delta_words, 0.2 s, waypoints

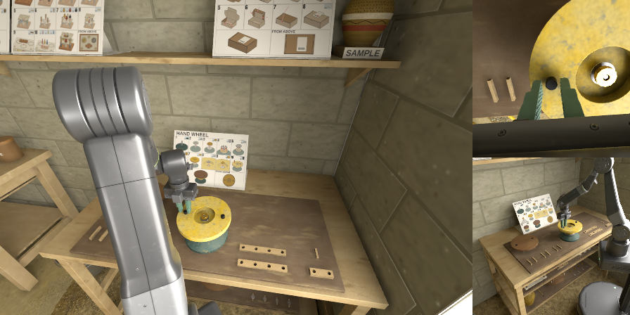R -200 580 531, 0 100 0, 99 0 -13, 23. Base. Camera 730, 0 54 84, 100 0 0

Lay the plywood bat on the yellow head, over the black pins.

R left 1 up 24 near 8 tipaway 0 open 39 B500500500
